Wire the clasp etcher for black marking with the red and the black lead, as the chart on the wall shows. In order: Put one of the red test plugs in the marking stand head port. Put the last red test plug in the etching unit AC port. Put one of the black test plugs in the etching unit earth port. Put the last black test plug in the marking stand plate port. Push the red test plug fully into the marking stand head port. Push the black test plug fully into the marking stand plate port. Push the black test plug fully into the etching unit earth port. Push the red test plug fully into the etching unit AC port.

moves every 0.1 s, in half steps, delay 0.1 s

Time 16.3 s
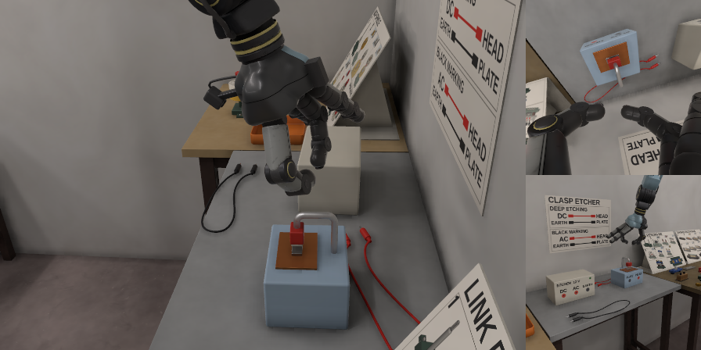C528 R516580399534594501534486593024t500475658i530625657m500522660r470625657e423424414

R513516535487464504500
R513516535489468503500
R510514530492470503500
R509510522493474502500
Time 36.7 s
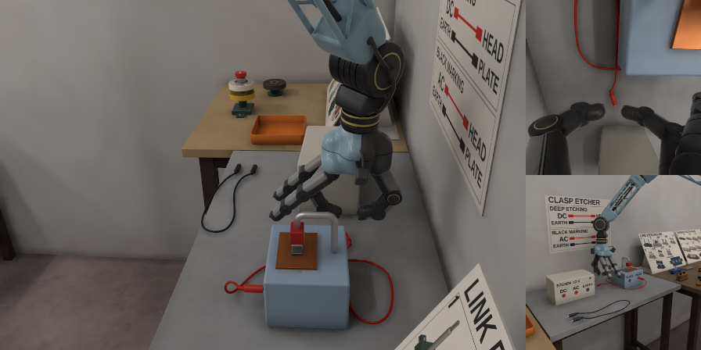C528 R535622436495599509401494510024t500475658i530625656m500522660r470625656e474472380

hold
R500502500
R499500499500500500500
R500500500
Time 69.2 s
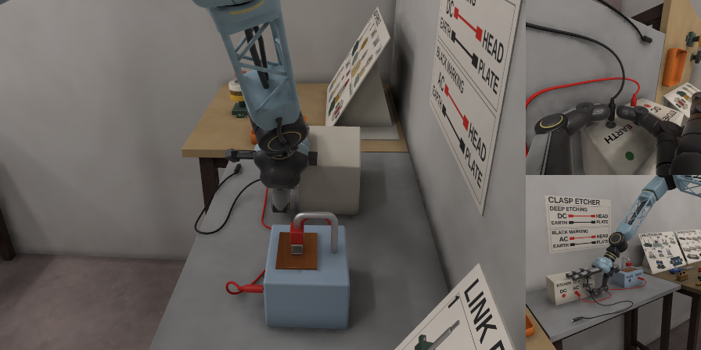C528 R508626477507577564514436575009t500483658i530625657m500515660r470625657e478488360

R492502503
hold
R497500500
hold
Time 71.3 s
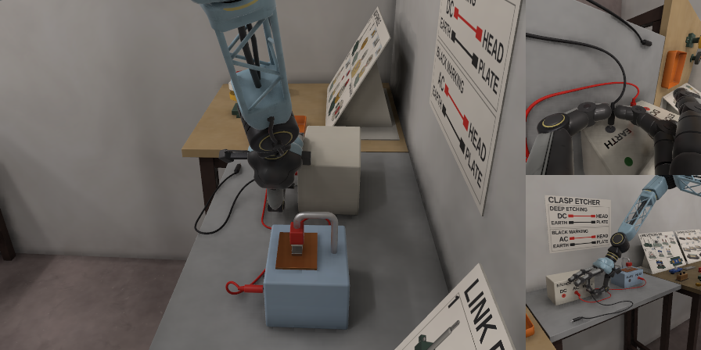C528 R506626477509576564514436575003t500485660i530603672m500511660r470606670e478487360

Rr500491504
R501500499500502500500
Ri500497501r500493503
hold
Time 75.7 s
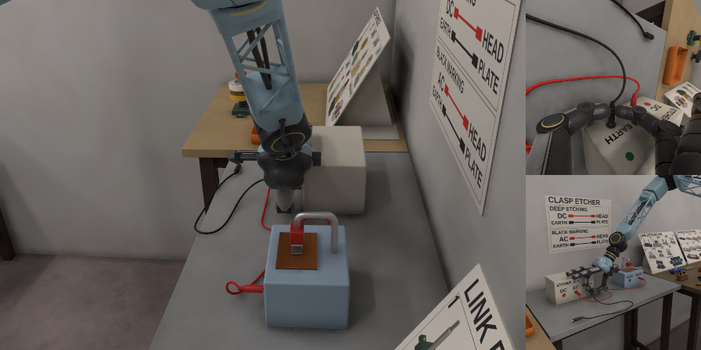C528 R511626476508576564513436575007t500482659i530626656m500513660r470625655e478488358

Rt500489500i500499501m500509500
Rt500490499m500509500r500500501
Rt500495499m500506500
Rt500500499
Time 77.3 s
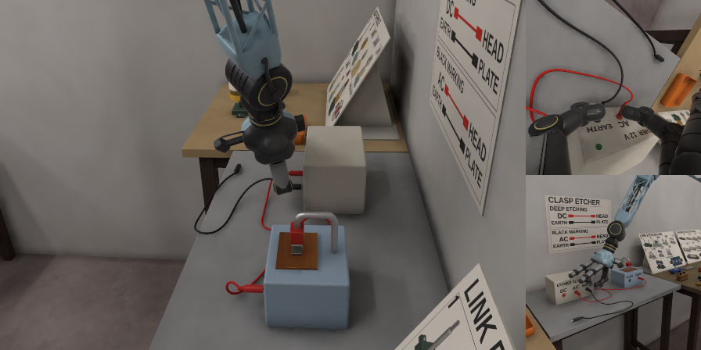C528 R504618478512588547476457587024t500475658i530625657m500522660r470625657e468461389

R474496536480474486500
R477498536480472486500
R475498537480472489500
R477500539481472490500
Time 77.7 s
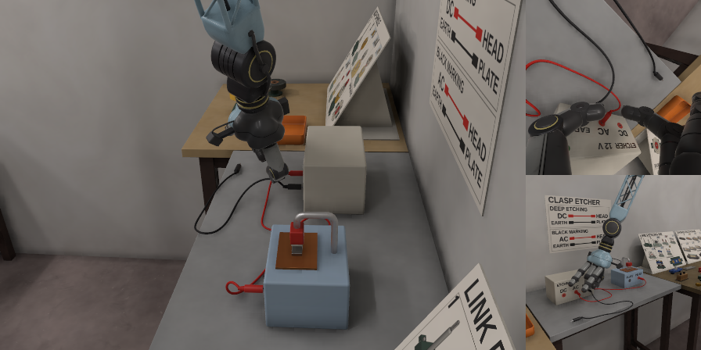C528 R498618486512592536454473584024t500475658i530625657m500522660r470625657e461454410

R477502539481470490500e465486591
R478502540481470493500e467490583
R477502541483470495500
R478502540484468496500
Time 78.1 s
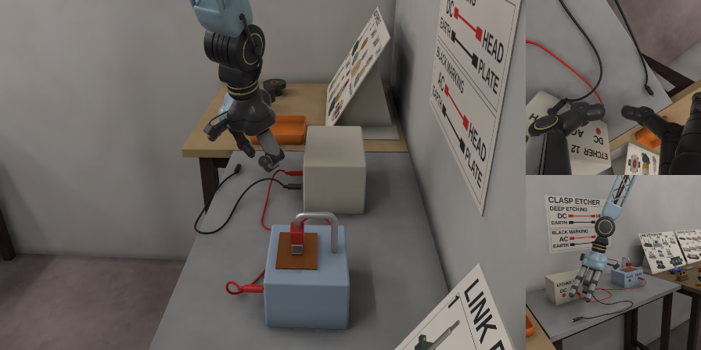C528 R493618495510596527434486574024t500475658i530625657m500522660r470625657e455453426

R478504537483468497500
R478504540484468499500
R478504540486468500500
R481504540487468502500
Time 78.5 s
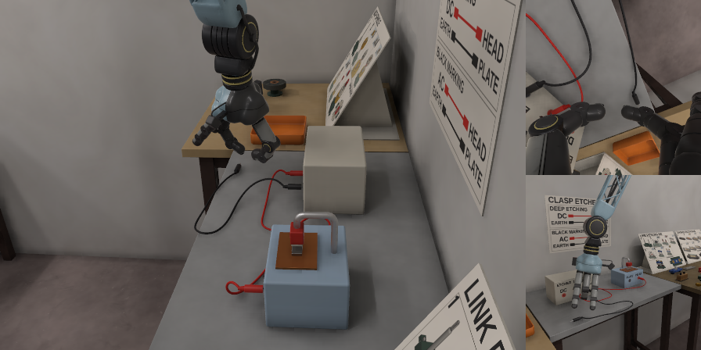C528 R488619503505598518418494557024t500475658i530625657m500522660r470625657e453455435

R481506537487468504500
R479506536486468506500
R484506531489468506500
R486508526489470506500
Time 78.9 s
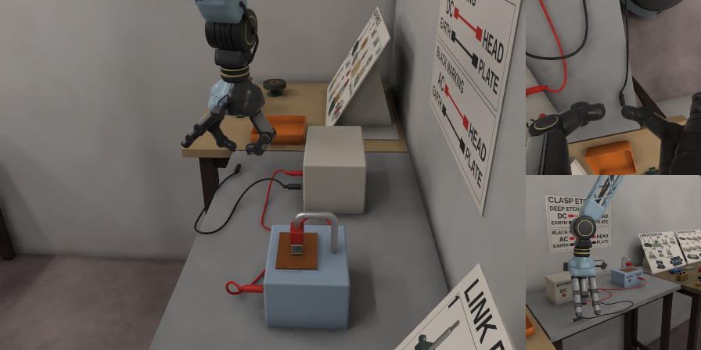C528 R484621511499600508407496535024t500475658i530625657m500522660r470625657e456461439

R490508519490474507500
R495508511493480507500
R497506506496484504500
R499504501497490503500
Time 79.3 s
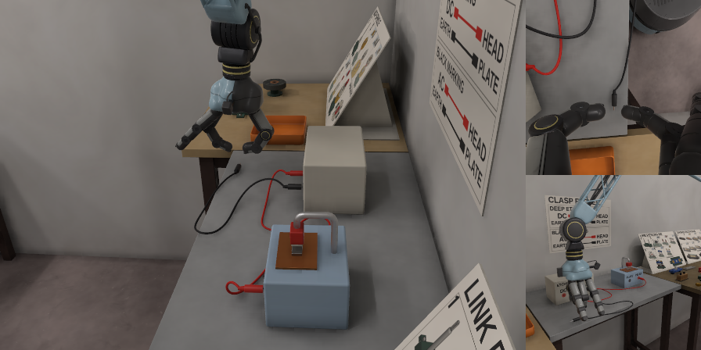C528 R482623513494600502402493520024t500475658i530625657m500522660r470625657e459467440

R499502501
hold
hold
hold
R500514500
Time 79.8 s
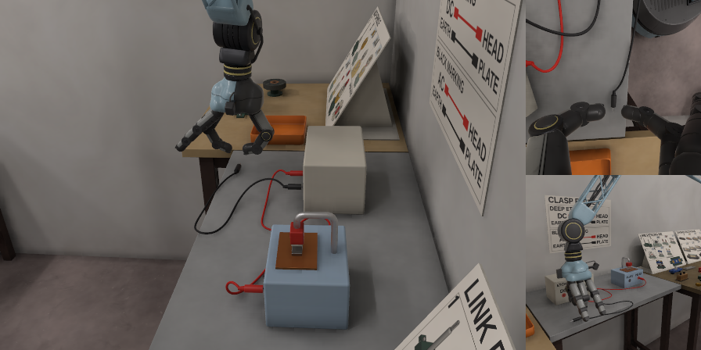C528 R482623513493600501402493518024t500475658i530625657m500522660r470625657e459468441

R497528500
R497538500
R499540499
R497536497
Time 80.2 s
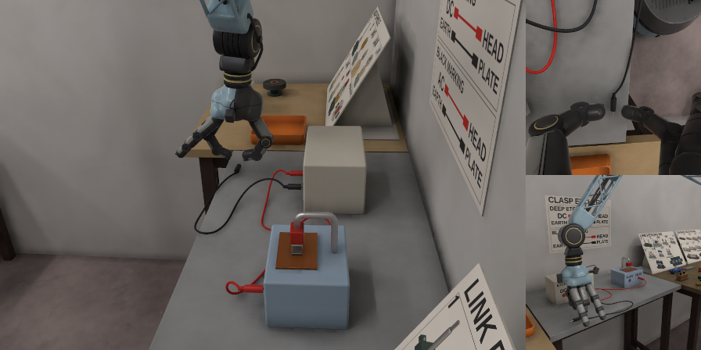C528 R482629514493600501402493518024t500475658i530625657m500522660r470625657e461473443

R499532499
R497522500
R497516500
hold
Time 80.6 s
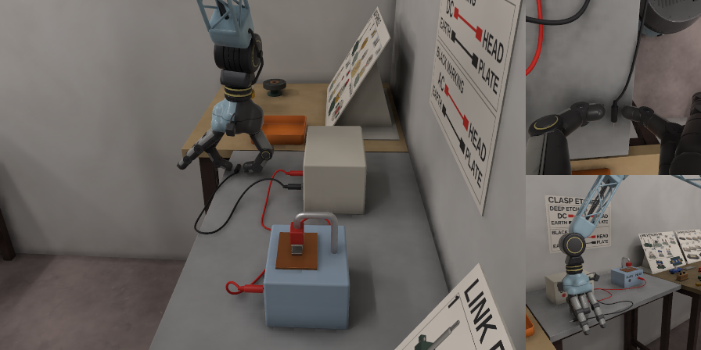C528 R481635513493600501402493518024t500475658i530625657m500522660r470625657e462476445

R500502500
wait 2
R500506503
R500508503t500499501
R500508503
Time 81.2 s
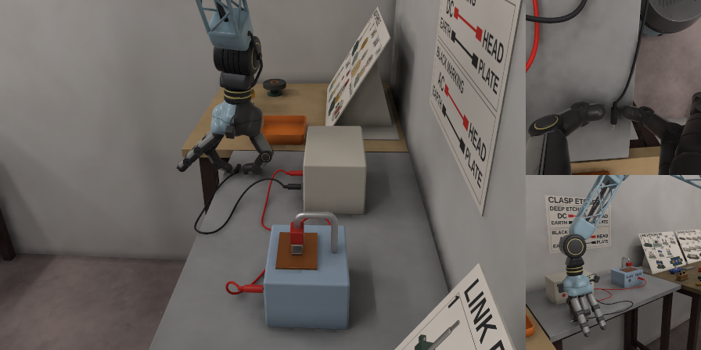C528 R481636514493600501402493518023t500476657i530625657m500522660r470625657e462476446

hold
Rt500498503
hold
Rt500499503m500498500
Rt500503502m500495500
R499508501m500495500
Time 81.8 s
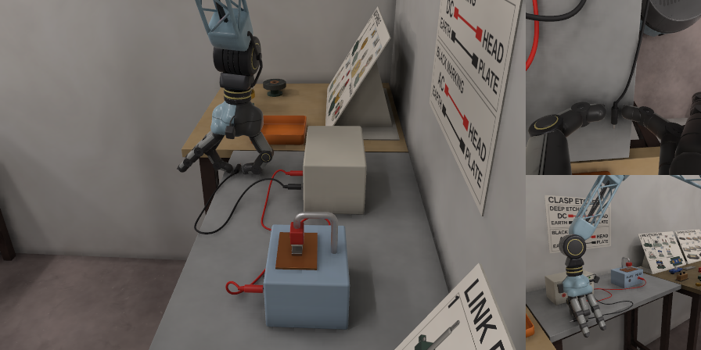C528 R482636514494600501402494519021t500477657i530625657m500522660r470625657e462476446

Rt500503501m500495499
Rt500502501m500495499
Rt500502501m500495500
R497508500m500495500
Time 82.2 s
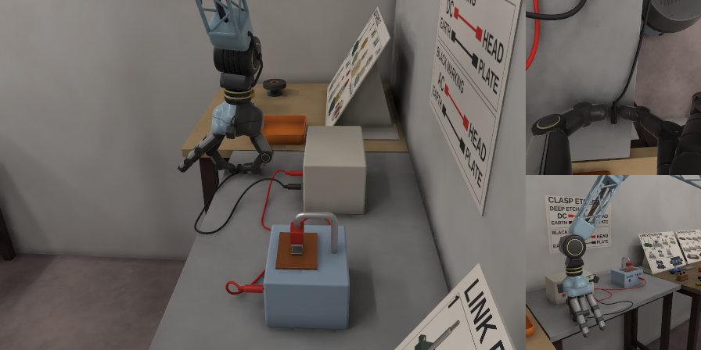C528 R482636514494600501402494518012t500480656i530625657m500516660r470625657e462476446

Rt500502501m500495500
Rt500503502m500495500
Rt500498502m500499500
Rt500503499i500496503m500492495r500498502
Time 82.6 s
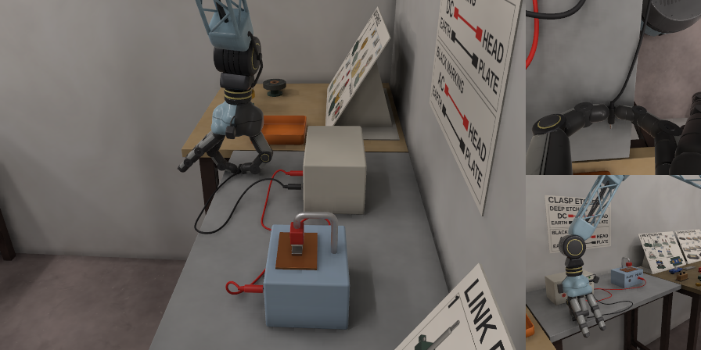C528 R482636514494600501402494518007t500482657i530625657m500512660r470625657e462476446

Rt500508496i500493506m500484490r500494505
Rt500512494i500493506m500479486r500492507
Ri500492506r500492506
Rt500513495i500492506m500480488r500492506
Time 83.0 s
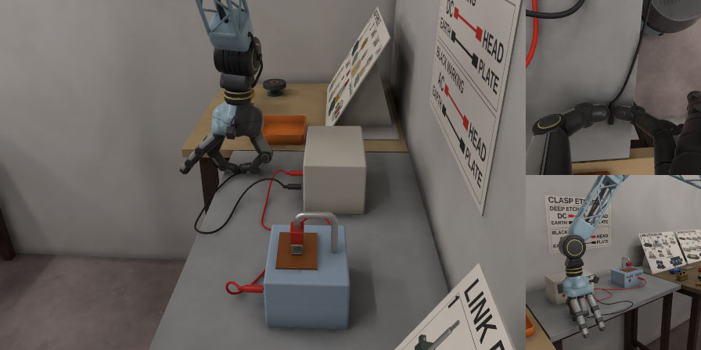C528 R482637514494600501402494518004t500482655i530619662m500509659r470619662e462477446

Ri500492506r500492506
Ri500492505r500492505
R497504500i500492505m500480487r500492505
R497496500i500492505r500493504
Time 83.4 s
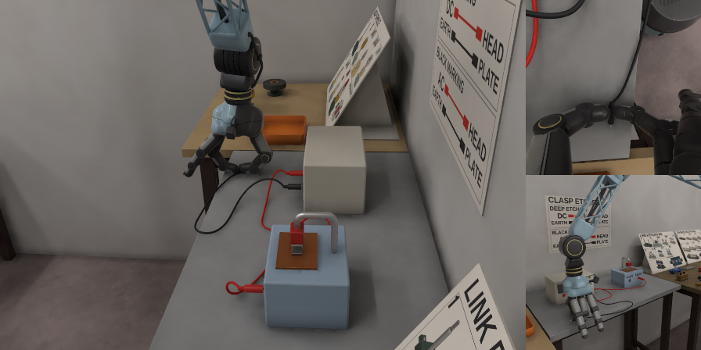C528 R482636514494600501402493518003t500483655i530609669m500510659r470609669e462477446

R500484500i500492505r500492504
R503468500i500492504r500493504
R501460499t500512493i500494503m500479486r500493503
R500460500i500496502r500494503
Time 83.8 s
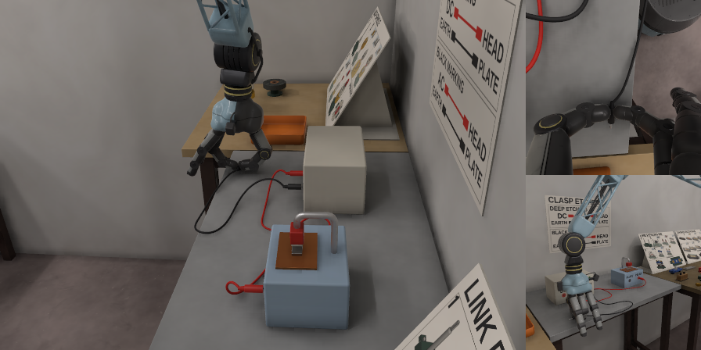C528 R482632514493600502402493518003t500483656i530599674m500510659r470600674e461473444

R500464500i500496502
R501480499
hold
hold
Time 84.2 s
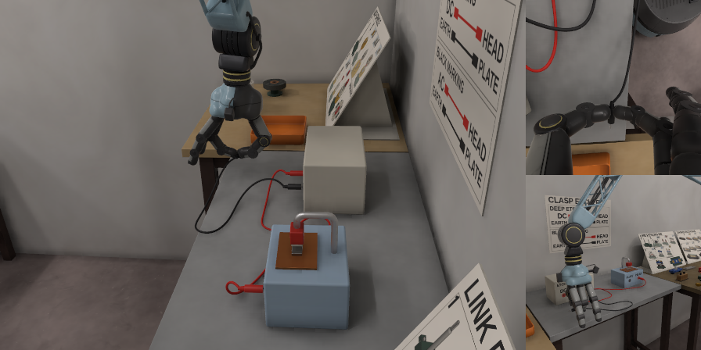C528 R482626514493600502402493518003t500483656i530595676m500510659r470596676e460470442

hold
R499490496501506496500
R498482490506516491500
R495476479508522489500
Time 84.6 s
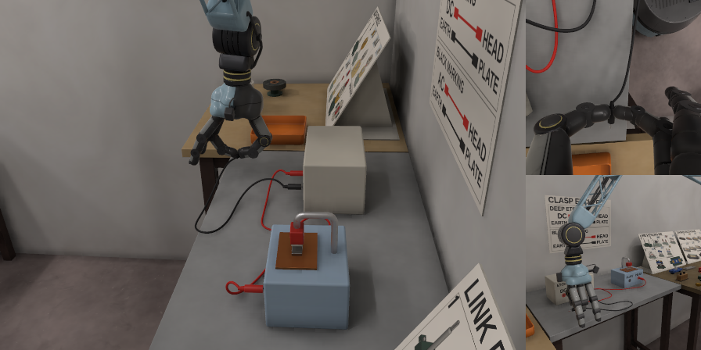C528 R482625514495600503402495522003t500483656i530595676m500510659r470595676e458466442

R494476463510526487500
R492478445511530486500
R490480432513532487500
R490484418513534487500
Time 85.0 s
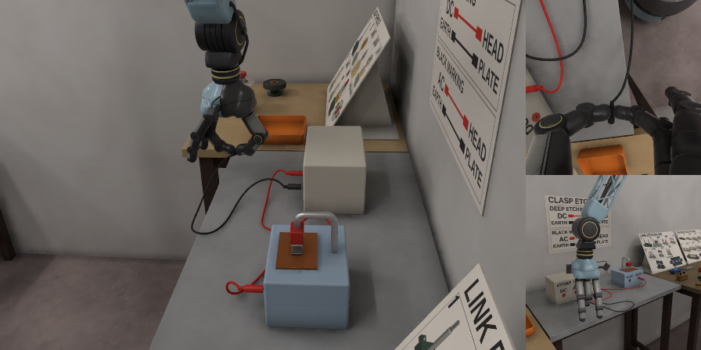C528 R481620505506599510409501541003t500483656i530595676m500510659r470595676e447453440

R491490411513534487500
R489494405511534488500
R490496401508534491500
R491498397508536494500
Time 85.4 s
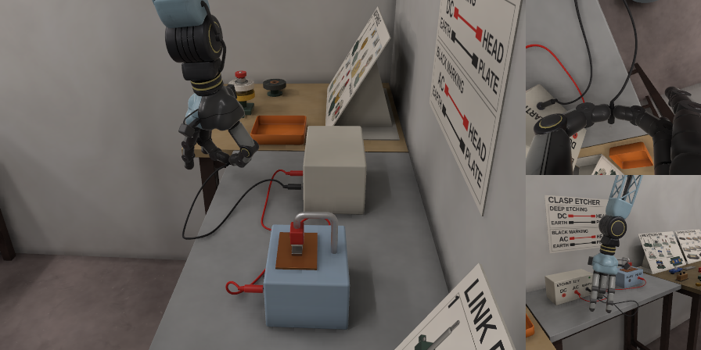C528 R479618485518597517423503564003t500483656i530595676m500510659r470595676e435443443

R493502395507538496500
R493504395506538500500
R493506395504536504500
R497506394502536507500
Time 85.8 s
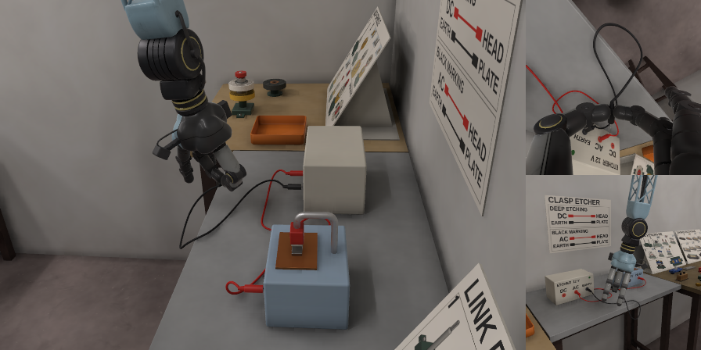C528 R477619463524596517444499583003t500483656i530595676m500510659r470595676e433440440

R495506398499536510500
R494506405499534513500
R497506411497532514500m500480487r500499500
R500506417496530516500
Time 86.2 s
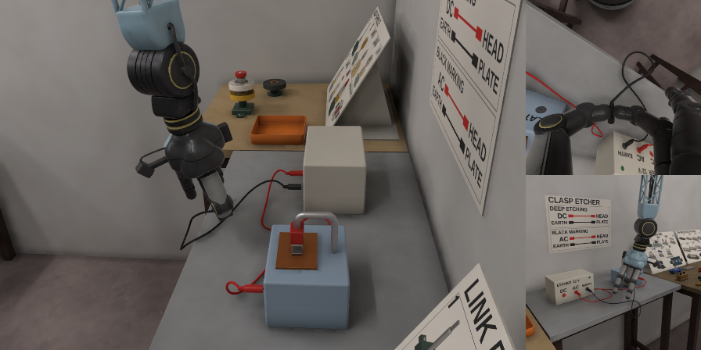C528 R477620441520597511468496595003t500483656i530595676m500510659r470595676e440439426

R500506425497530517500
R502506429496530518500
R506508433495530520500
R509510448495528520500
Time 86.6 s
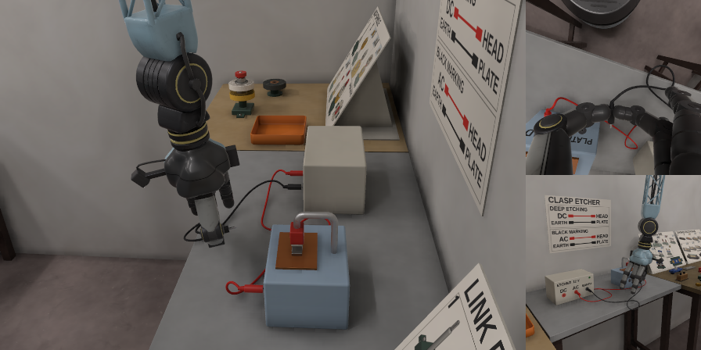C528 R477622424510599505490496599003t500483656i530595676m500510659r470594676e448440409

R512512462495524520500
R512510476496520516500
R510510487495516511500
R506506497496510507500
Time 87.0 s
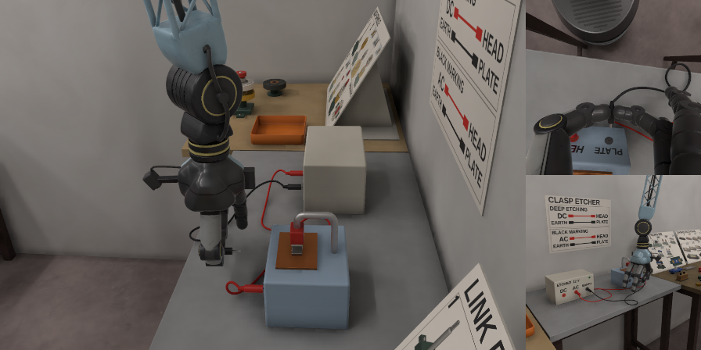C528 R479624417497600501508499600003t500483656i530595676m500510659r470594676e453444400

hold
hold
hold
R500500500
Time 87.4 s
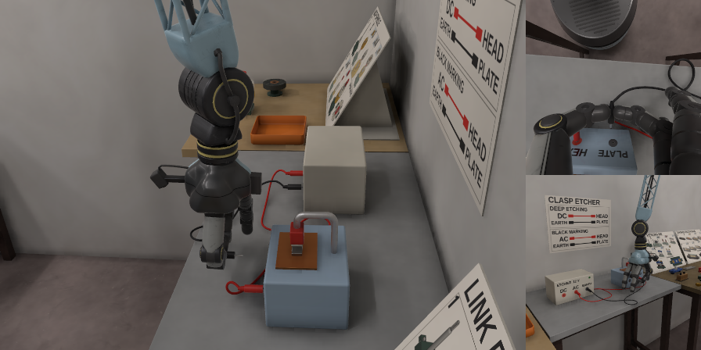C528 R479625416495600500511501599003t500483656i530595676m500510659r470594676e454445400

R510504501
R527510504501498499500
R537514505
R535510501
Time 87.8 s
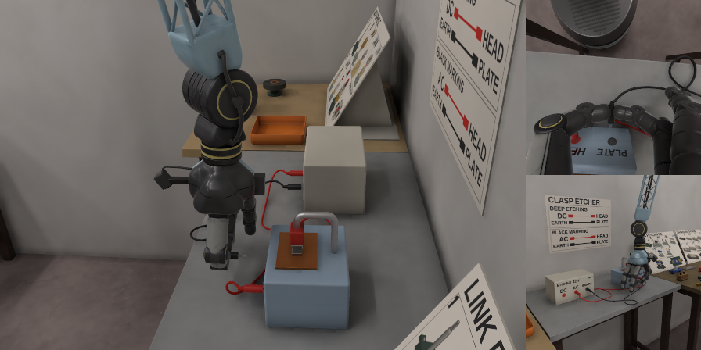C528 R483626417496600500510500599003t500483656i530595676m500510659r470594676e456447399

R525504500500500497500
hold
Rt500513492m500480488
hold
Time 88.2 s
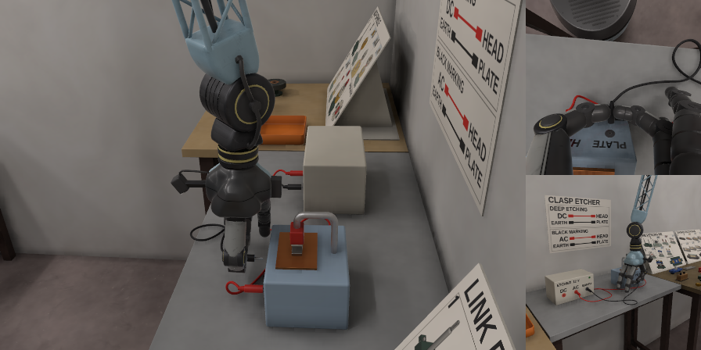C528 R487627417497600500510500599003t500483656i530595676m500510659r470594676e457448399

hold
R506500500
R510500498
R511500497
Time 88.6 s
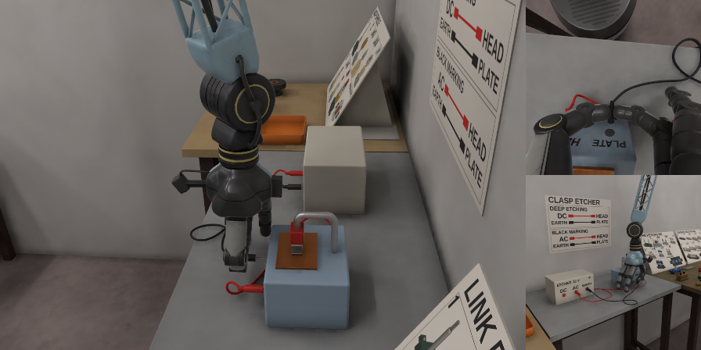C528 R488627417497600500510500599003t500483656i530595676m500510660r470594676e457448399

R510500498
R508500500
R508500500
R510498498
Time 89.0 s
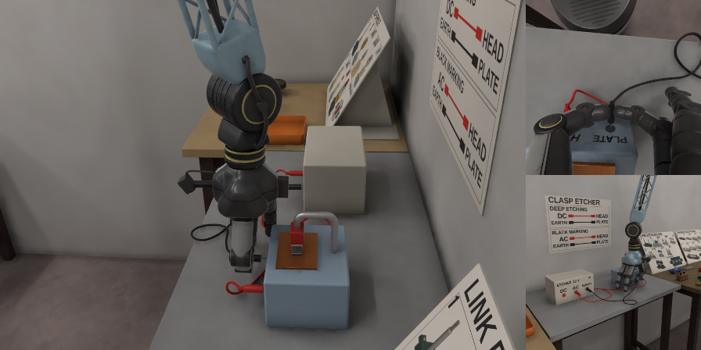C528 R490627417497600500510500599003t500483656i530595676m500510660r470594676e458449398

R511498500
R510500501
R508500500
R508498500
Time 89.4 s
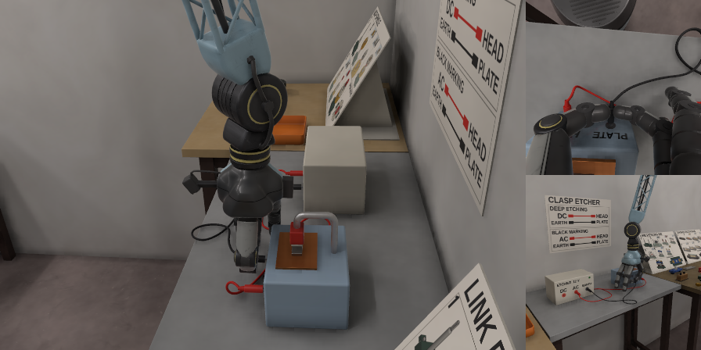C528 R492627416497600500510500599003t500483657i530595676m500510660r470594676e459450397

hold
hold
Rt500510494m500485492
R501500501t500504498m500494498
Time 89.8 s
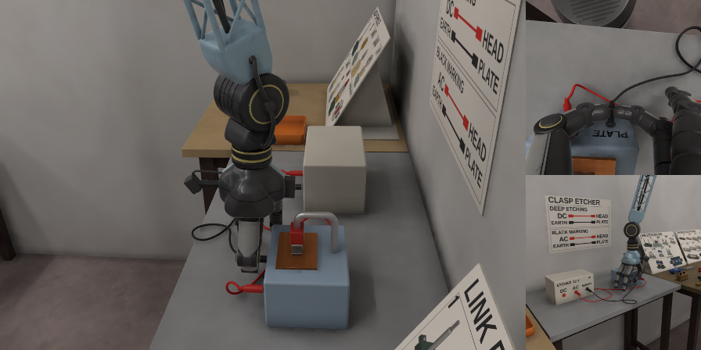C528 R492627416497600500510500599003t500483657i530595676m500510660r470594676e459450397

Rt500499500m500499500
Rm500500499
Rt500499499m500501499
Rt500499499m500501499
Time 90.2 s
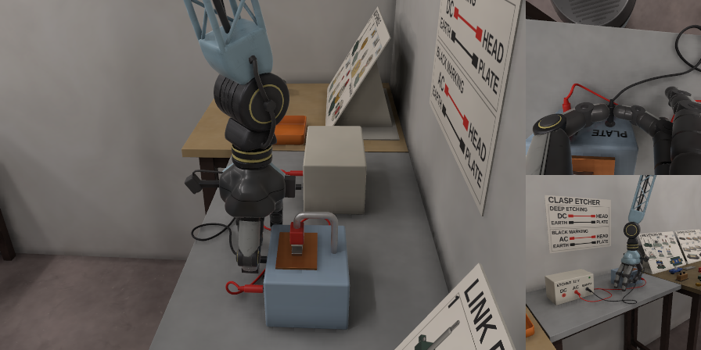C528 R493627417497600500510500599005t500482657i530595676m500510660r470594676e459450397

R499500499t500497500m500504500
Rt500493500i500510495m500509500r500510495
Rt500491501i500517491m500512500r500520489
Rt500493501i500521487r500520489
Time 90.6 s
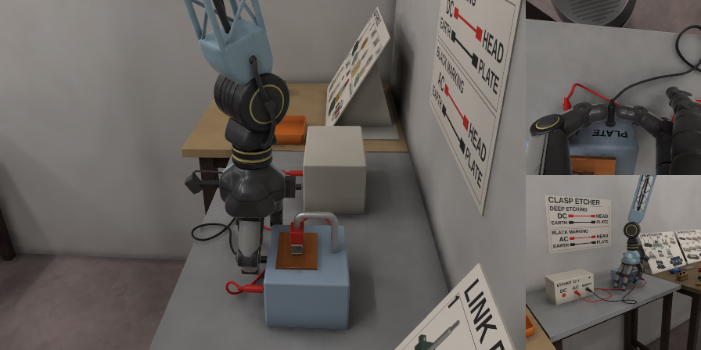C528 R493627416497600500510500599018t500477657i530603673m500518660r470603672e459450397

Rt500497501i500519487r500519488
Rr500512490
Rt500501500i500509493r500509493
Ri500504496
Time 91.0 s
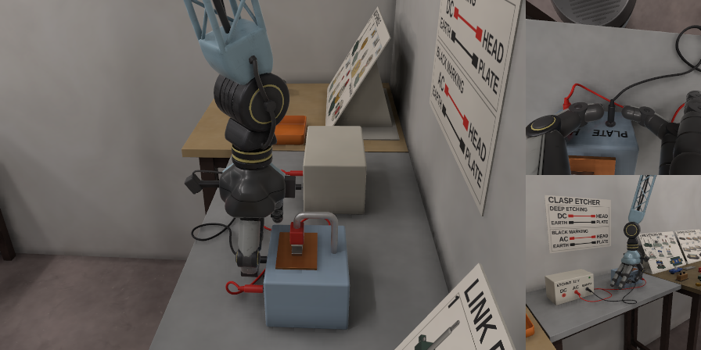C528 R493627416497600500510500599026t500474658i530622660m500523660r470621660e459450397

hold
Ri500503497r500501499
Ri500503497
Ri500503497
R500488500t500497500i500503497m500503500
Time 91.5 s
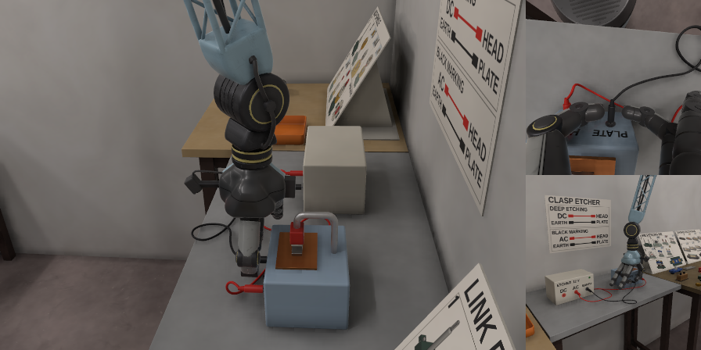C528 R493627416497600500510500599026t500474657i530621660m500523660r470624657e459450397

R500468500t500493500i500503497m500507500
R501452499501504499500t500490501i500503497m500510500
R503448497503516494500t500488504m500511504
R501450496504526490500t500488509i500503497m500512509
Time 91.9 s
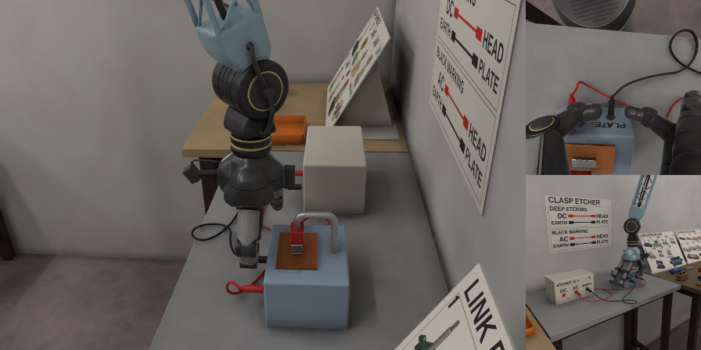C528 R493620416498600501513499599040t500468658i530619662m500531660r470625657e452443395

R501454493504530487500t500488513i500506494m500508511
R503458489504532487500t500489515i500507494m500511514
R504460484505534489500t500489510m500511510
R504462482507534490500t500490506i500503497m500512506
